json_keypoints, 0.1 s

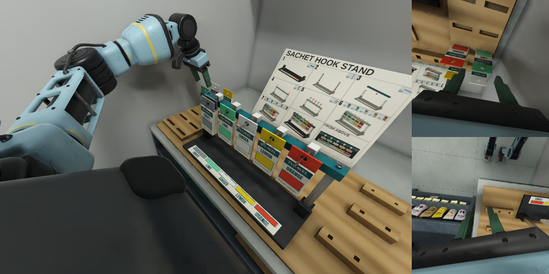R 393 -163 1069, 0 0 -100, -34 94 0, 32. L 577 589 1025, 37 0 -93, 1 100 0, 66. Base. Head 51 41. Camera 174 66 1298, 47 58 -66, 78 -63 0
{"right": {"points": [392.4, -163.4, 1188.6, 401.7, -187.9, 1068.6, 383.8, -138.7, 1068.6]}, "left": {"points": [532.9, 589.5, 1136.6, 577.7, 632.1, 1025.1, 577.2, 546.3, 1025.2]}, "base": [0.0, 0.0, 0.000], "head": [0.895, 0.723]}

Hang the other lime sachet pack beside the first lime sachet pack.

{"right": {"points": [392.1, -163.4, 1188.8, 401.4, -187.8, 1068.8, 383.5, -138.6, 1068.9]}, "left": {"points": [539.7, 594.1, 1118.9, 585.3, 637.3, 1008.0, 584.9, 551.5, 1007.6]}, "base": [0.0, -0.2, 0.000], "head": [0.894, 0.724]}
